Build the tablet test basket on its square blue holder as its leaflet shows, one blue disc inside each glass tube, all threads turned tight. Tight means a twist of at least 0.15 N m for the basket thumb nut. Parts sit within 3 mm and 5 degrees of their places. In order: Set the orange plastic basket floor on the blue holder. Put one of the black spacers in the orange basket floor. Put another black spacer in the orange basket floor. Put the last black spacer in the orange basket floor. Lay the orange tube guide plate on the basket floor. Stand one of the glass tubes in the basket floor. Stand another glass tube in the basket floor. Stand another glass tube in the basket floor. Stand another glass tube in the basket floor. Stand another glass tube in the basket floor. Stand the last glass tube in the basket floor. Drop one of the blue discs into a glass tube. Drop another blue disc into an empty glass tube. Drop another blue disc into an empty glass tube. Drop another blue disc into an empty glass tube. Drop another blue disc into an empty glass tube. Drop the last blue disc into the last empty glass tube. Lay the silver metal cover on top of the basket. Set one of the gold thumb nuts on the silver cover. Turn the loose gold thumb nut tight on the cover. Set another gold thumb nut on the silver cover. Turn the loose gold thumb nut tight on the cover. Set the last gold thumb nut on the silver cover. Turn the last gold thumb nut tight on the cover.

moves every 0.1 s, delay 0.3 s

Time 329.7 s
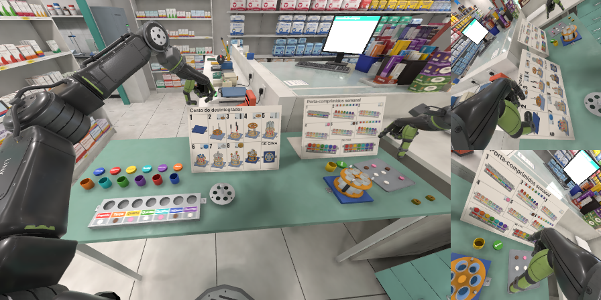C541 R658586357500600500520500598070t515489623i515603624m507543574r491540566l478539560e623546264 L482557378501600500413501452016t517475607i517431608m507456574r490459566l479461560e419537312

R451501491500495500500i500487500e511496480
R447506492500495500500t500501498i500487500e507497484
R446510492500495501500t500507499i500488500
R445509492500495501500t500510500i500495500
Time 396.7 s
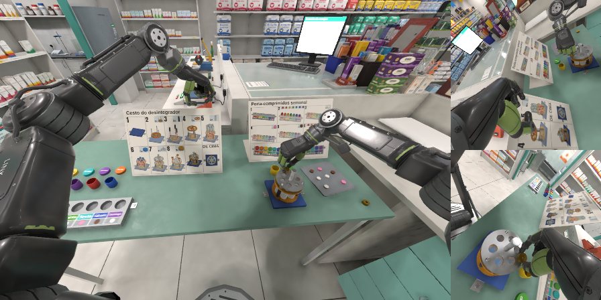C541 R565609349500600501400500493004t505534624i524560625m507545570r490542562l479541556e608556281 L482558378502600500413501452016t517475607i517431608m507456574r490459566l479461560e419537312

Rt504499500i497501500
Rt502497500i499503500
Rt501495500i499505500
Rt499497500i502504500
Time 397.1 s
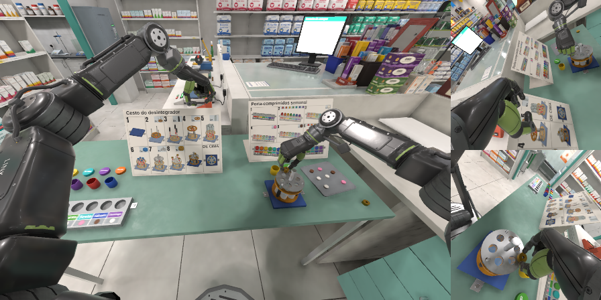C542 R565610349500600501400500493008t513531624i516563625m507545570r490542562l479541556e608556281 L482558378502600500413501452016t517475607i517431608m507456574r490459566l479461560e419537311

Rt493499500i507502500
Rt488503500i512497500
Rt486507500i513494500
Rt491508500i508493500
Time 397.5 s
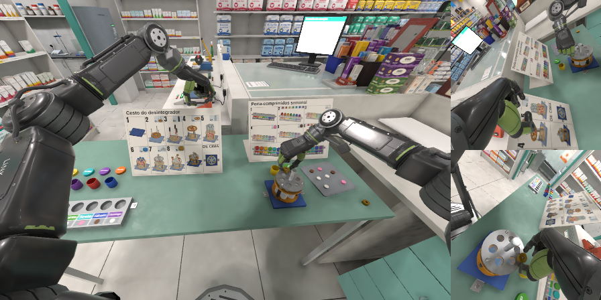C541 R565610349500600501400500493015t514526624i516568625m507545570r490542562l479541556e608556281 L482558378502600500413501452016t517475607i517431608m507456574r490459566l479461560e419537312

Rt499509499i501492499
Rt506510499i496490498
Rt508510498i494490497
Rt509505500i496494499
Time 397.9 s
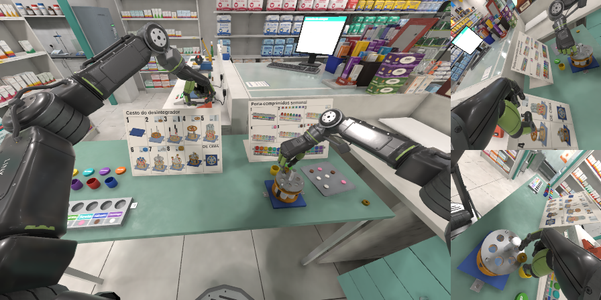C541 R565610349500600501400500493007t500531624i530563625m507545570r490542562l479541556e608556281 L482558378502600500413501452016t517475607i517431608m507456574r490459566l479461560e419537312

Ri496495498
Rt509504499i496495498
Rt510505498i495495497
Rt511505498i495495498
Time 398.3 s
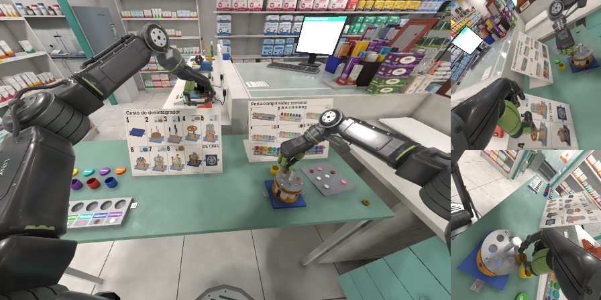C541 R565609349500600501400500493000t502537623i527558625m507545570r490542562l479541556e608556281 L482558378502600500413501452016t517475607i517431608m507456574r490459566l479461560e419537312

Rt511506498i494494498
Rt511507498i495494498
Rt510508497i495493497
Rt509509497
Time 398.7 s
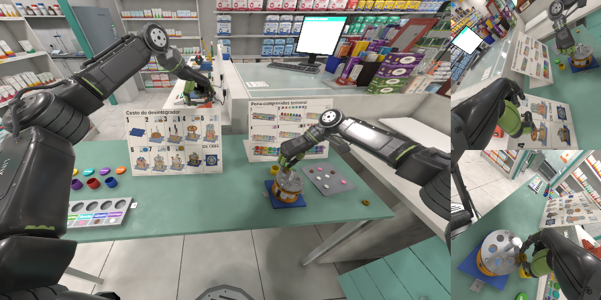C541 R565609349500600501400500493004t506533623i523560625m507545570r490542562l479541556e608556282 L482558378502600500413501452016t517475607i517431608m507456574r490459566l479461560e419537312

Rt503498500i497502500
Rt501495500i499505500
Ri500505500
Rt496497500i505503500
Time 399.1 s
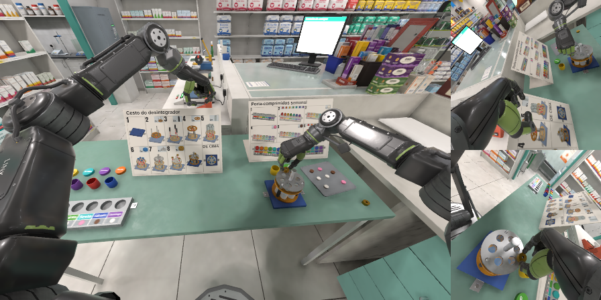C541 R565609349500600501400500493008t514531624i516563625m507545570r490542562l479541556e608556281 L482558378502600500413501452016t517475607i517431608m507456574r490459566l479461560e419537312

R500499499t489501500i510499500
Rt486505500i514495500
Rt488507500i511493500
Rt496508500i504493500
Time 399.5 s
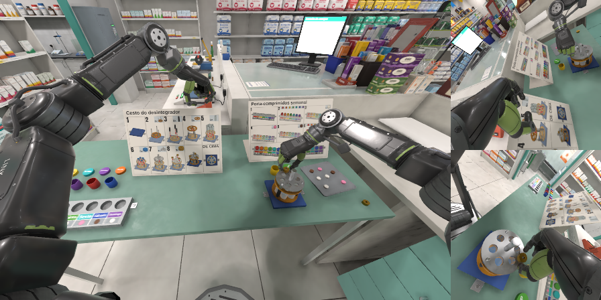C541 R565610349500600501400500493015t514526624i516568625m507545570r490542562l479541556e608556281 L482558378502600500413501452016t517475607i517431608m507456574r490459566l479461560e419537312

Rt503510499i497491498
Rt508511499i494490497
Rt509507500i495493498
hold
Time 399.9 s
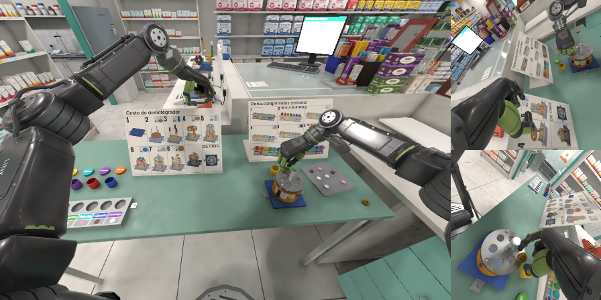C541 R565610349500600501400500493006t499532624i531561625m507545570r490542562l479541556e608556281 L482558378502600500413501452016t517475607i517431608m507456574r490459566l479461560e419537312

Rt508505499i496494498
Rt509505498i495495497
Rt510505498i494495497
Rt511506497i494494497
